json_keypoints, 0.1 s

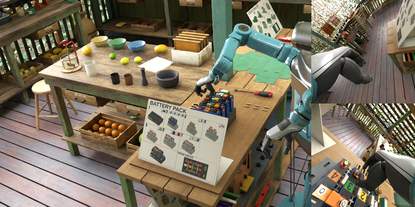R 548 -243 1052, 0 0 -100, 76 -65 0, 7, tips 17 31 107, 18 63 108, 6 44 74. L 449 431 1195, 0 0 -100, -100 -1 0, 43, tips 15 -18 125, 21 -76 126, 5 -76 126. Base. Camera 882 1382 2036, -4 -86 -51, -98 12 -12
{"right": {"points": [548.6, -243.5, 1171.9, 537.8, -234.6, 1051.9, 558.8, -252.4, 1051.9], "thumb": [17.3, 31.0, 106.7], "index": [17.6, 63.3, 108.0], "middle": [6.0, 43.6, 73.7]}, "left": {"points": [449.0, 431.1, 1315.0, 418.0, 431.1, 1194.9, 480.8, 431.5, 1195.1], "thumb": [15.4, -17.7, 124.7], "index": [21.1, -75.5, 125.7], "middle": [4.8, -75.6, 125.9]}, "base": [0.0, 0.0, 0.000]}

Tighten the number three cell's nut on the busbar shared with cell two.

{"right": {"points": [548.6, -242.7, 1171.3, 538.1, -234.8, 1051.3, 559.2, -251.7, 1051.4], "thumb": [16.8, 31.3, 106.7], "index": [17.5, 63.0, 107.9], "middle": [6.0, 43.8, 74.1]}, "left": {"points": [448.6, 431.0, 1315.3, 417.7, 431.1, 1195.2, 480.5, 431.5, 1195.4], "thumb": [15.3, -17.9, 124.8], "index": [21.0, -75.6, 125.6]}}
